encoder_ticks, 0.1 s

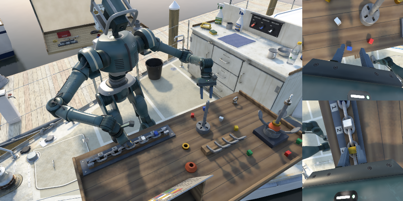R joints 55 62 -59 95 -88 74 -49, 480 -285 63, 10 39 -91, 97 -25 0, 23. L joints 52 45 -39 90 -114 86 -8, 566 265 119, 32 -25 -91, -61 -79 0, 46. Torso joints 428. Base. Camera 1070 -621 913, -58 50 -64, 67 74 -3
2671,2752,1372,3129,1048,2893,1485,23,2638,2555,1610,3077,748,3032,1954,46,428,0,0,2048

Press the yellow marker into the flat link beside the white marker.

2658,2747,1367,3121,1041,2876,1478,0,2638,2554,1610,3076,748,3032,1954,46,428,0,0,2048
